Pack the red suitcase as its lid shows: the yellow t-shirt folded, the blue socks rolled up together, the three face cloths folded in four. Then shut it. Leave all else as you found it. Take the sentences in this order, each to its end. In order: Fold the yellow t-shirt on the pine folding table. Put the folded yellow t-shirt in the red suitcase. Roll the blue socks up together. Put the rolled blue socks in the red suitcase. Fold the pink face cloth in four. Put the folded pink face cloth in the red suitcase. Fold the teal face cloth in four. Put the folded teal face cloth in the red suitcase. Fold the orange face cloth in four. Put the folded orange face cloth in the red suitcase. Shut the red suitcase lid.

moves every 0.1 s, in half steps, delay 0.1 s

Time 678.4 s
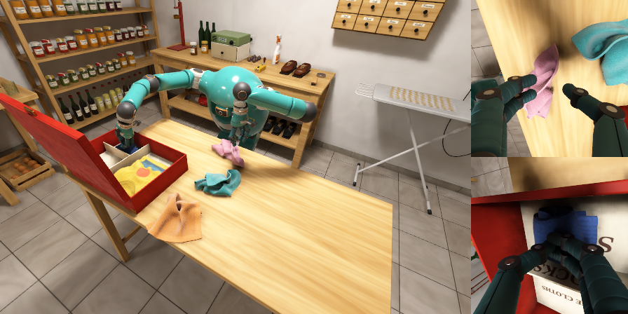C538 R370665472462590522578544456000t500500644i512505646m488504646e393612534 L511641458500600500437500423035t500527645i512475647m488474647e581607468

R509504495
R506504496
hold
hold
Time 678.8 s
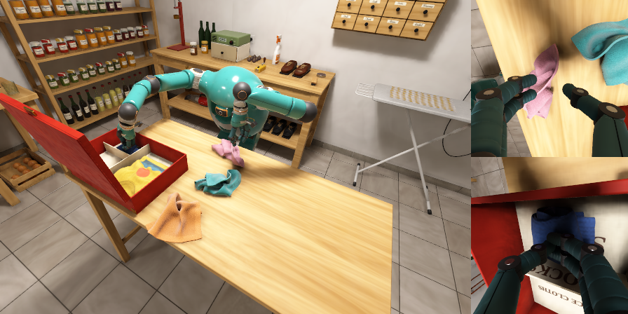C538 R372666471462590522578544456000t500500644i512505646m488504646e394612532 L511641458500600500437500423035t500527645i512475647m488474647e581607468

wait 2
R503500499
R506500496
R510500493
R511502494498502499500
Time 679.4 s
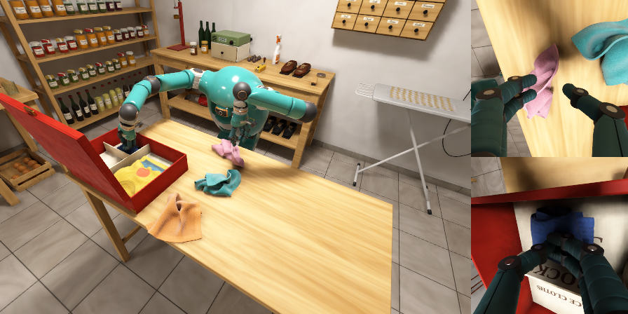C538 R373666470462590522578544456000t500500644i512504646m488504646e395612532 L511641458500600500437500423035t500527645i512475647m488474647e581607468

R511504494
R511504494
R511504494
R510504493
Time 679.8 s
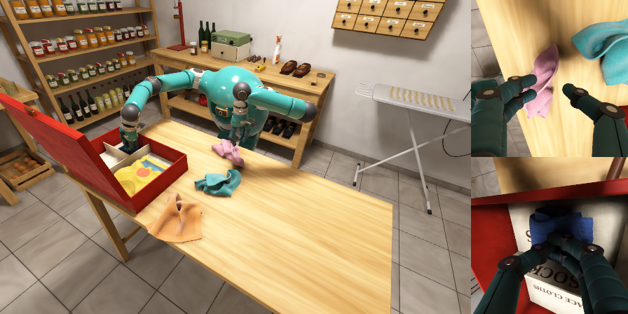C538 R375667469462590522578544455000t500500644i512504646m488504646e396613531 L511641458500600500437500423035t500527645i512475647m488474647e581607468

R510506493
R510508493
R509510495
R506512496
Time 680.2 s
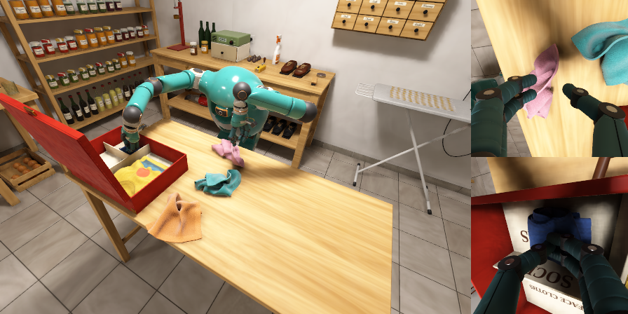C538 R377668468462590522578544455000t500500644i512504646m488504646e398614530 L511641458500600500437500423035t500527645i512475647m488474647e581607468

R506510496
R504510497
R503508499i500492496
R501506498500500500500
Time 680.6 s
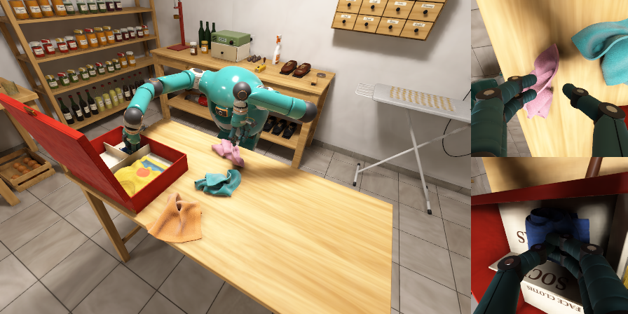C538 R378669467462590522578544455000t500499644i512503645m488504645e399615529 L511641458500600500437500423035t500527645i512475647m488474647e581607468

R501506498
hold
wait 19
R496506503
R490506507500500500500
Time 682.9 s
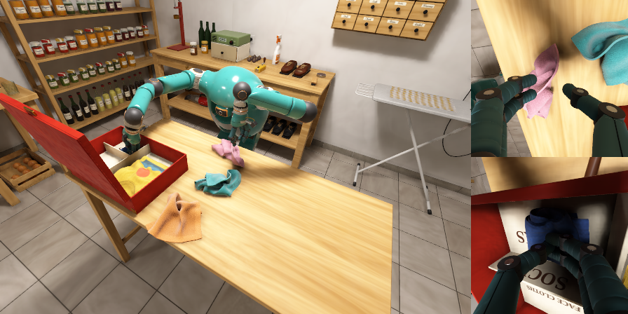C538 R378669467462590522578544455000t500499644i512503645m488504645e399615529 L511641459500600500437500423035t500527645i512475647m488474647e581607468

R485506508
R480506510
R476506513502500501500
R476506513
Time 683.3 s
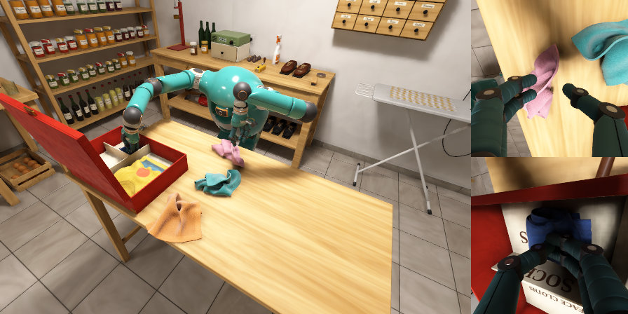C538 R376669469462590522578544455000t500499644i512503645m488504645e396614531 L511641458500600500437500423035t500527645i512475647m488474647e581607468

R476504513
R476504513501500503500e485494513
R476506513e487494509
R477506511
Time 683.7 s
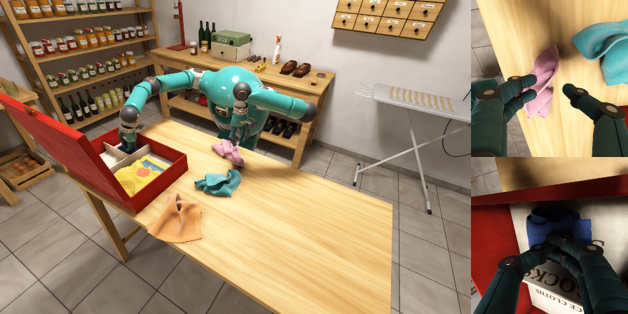C538 R371669471460589522577546456000t500499644i512503645m488504645e393613533 L511641458500600500437500423035t500527645i512475647m488474647e581607468

R477506511
R478506514
R478504514
R476506513501500503500
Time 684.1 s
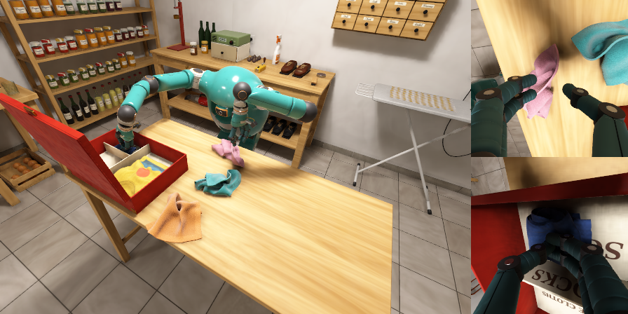C538 R368669473460589522577546456000t500499644i512503645m488504645e391613535 L511641458500600500437500423035t500527645i512475647m488474647e581606468

R476506513
R478506514
R482506511
R485504508
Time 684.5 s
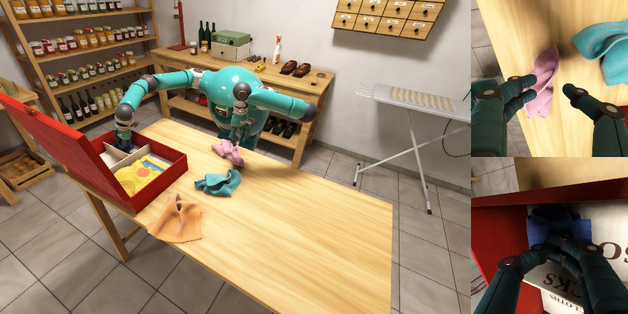C538 R364669476459588522577547456000t500499644i512503645m488504645e389613537 L511641458500600500437500423035t500527645i512475647m488474647e581606468

hold
hold
R497506501502500501500
hold
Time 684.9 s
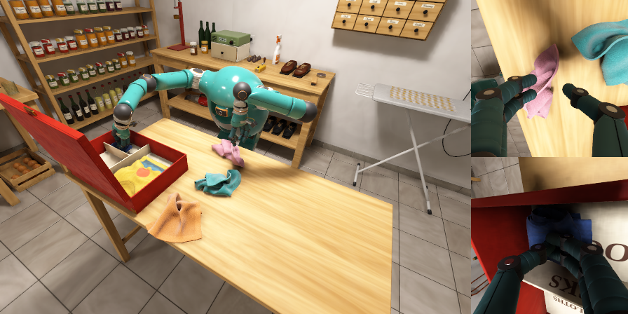C538 R362669477459589523577547456000t500499644i512503645m488504645e388613538 L511641458500600500437500423035t500527645i512475647m488474647e581606468

hold
R494504504
R492504503
R489504504501502503500
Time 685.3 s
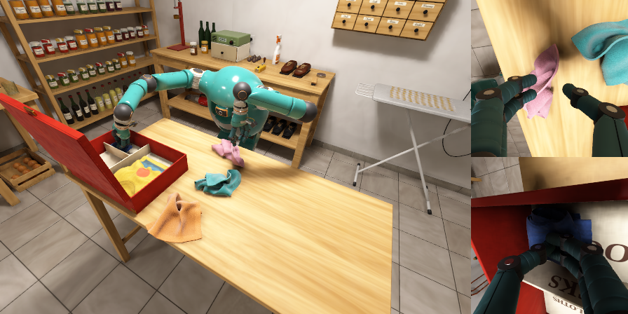C538 R362669477459588523577547456000t500499644i512503645m488504645e388613538 L511641458500600500437500423035t500527645i512475647m488474647e581606468

R489506506
hold
R493504506502500501500
R494504504
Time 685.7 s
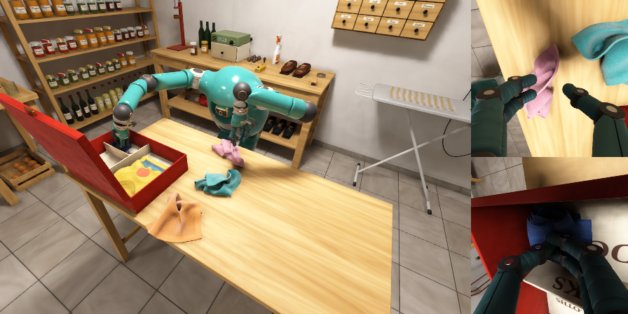C538 R361669477458588524576548456000t500499644i512503645m488504645e388613538 L511641458500600500437500423035t500527645i512475647m488474647e581606468

hold
hold
R497498501
R500492500
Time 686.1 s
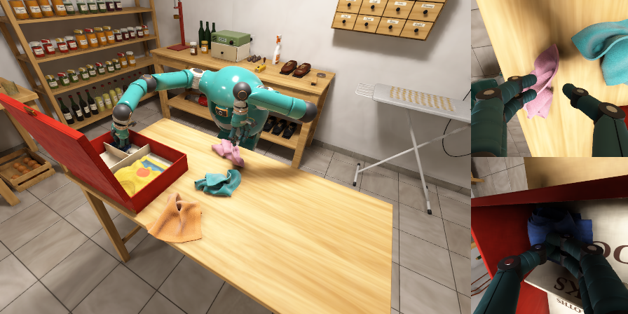C538 R360669478458587524576549456000t500499644i512503645m488504645e388613538 L511641458500600500437500423035t500527645i512475647m488474647e581606468

R503484499
R504478497498498499500
R506476496
R508476497497500496500
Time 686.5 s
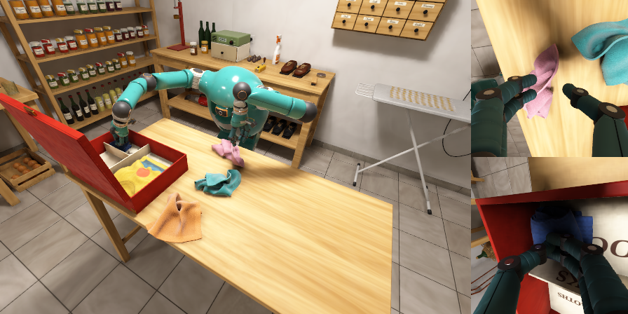C538 R361664477458588523576548457000t500499644i512504645m488504645e388611538 L511641458500600500437500423035t500527645i512475647m488474647e581606468

R509476495498500495500
R509476495496500494500m500491496
R509480495497500492500
R508482497495500491500
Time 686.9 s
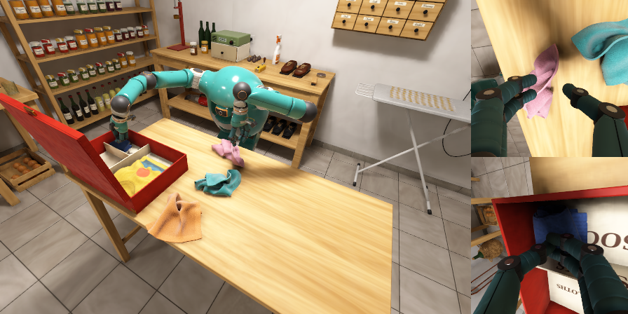C538 R363660476461590521578544456000t500499644i512504645m488504646e388609538 L511641458500600500437500423035t500527645i512475647m488474647e581606468

R508482497495500491500t500507496i500494498m500493497
R507482499494500493500
R507482499494500493500t500505497i500496498m500495498
R507482499495500491500t500501499i500499499m500499499
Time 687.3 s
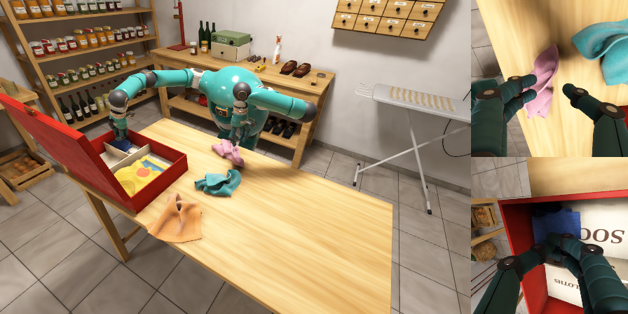C538 R365656476467593518580538454000t500499644i512504646m488504646e388608539 L511641458500600500437500423035t500527645i512475647m488474647e581606468

R510484498495500491500t500498500i500501500m500501500
R510486498497500492500t500499500
R510484498497500492500
R510482498495500491500m500499500e500484504
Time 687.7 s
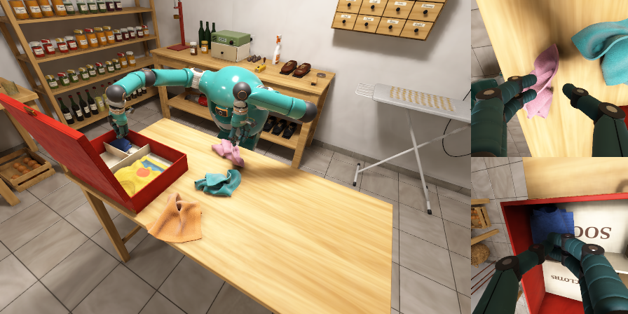C538 R367652475474595515583530453000t500497644i512505646m488505646e387606540 L511641458500600500437500423035t500527645i512475647m488474647e581606468

R512484499495500491500
R512484499495500491500
R512484499494500493500
R512484497494500493500
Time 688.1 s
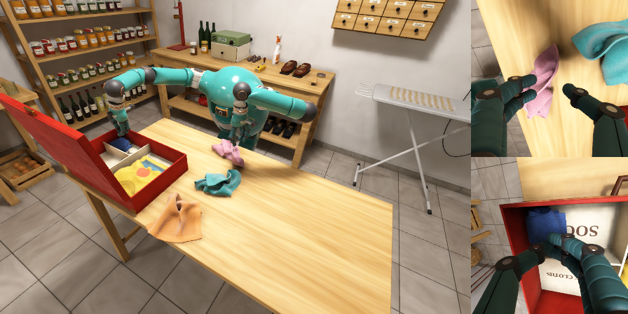C538 R369649475479597512584524452000t500497644i512505646m488505646e387604541 L511641458500600500437500423035t500527645i512475647m488474647e581607468

R514484498495500491500
R514484498495500491500
R514484498495500491500
R516486499495500491500
